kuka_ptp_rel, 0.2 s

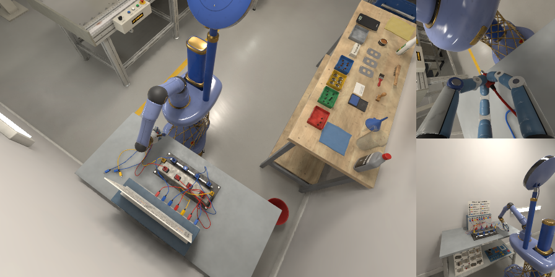R joints -19 42 -12 106 0 77 -11, 343 19 66, -67 -22 -71, 68 21 -70, 4, tips 0 -5 143, 12 4 145, -12 4 145. Torso joints 558. Base. Camera 665 532 1315, -35 -15 -92, -54 84 7

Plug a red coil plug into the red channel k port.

PTP_REL {A1 -5.44, A2 -6.82, A3 1.58, A4 3.38, A5 -5.45, A6 -1.17, A7 -0.75}
GRIP(16.9)
SET_index({index_x -1.1, index_y -0.1, index_z -1.1})
SET_middle({middle_x 0.2, middle_y -0.1, middle_z -1.1})
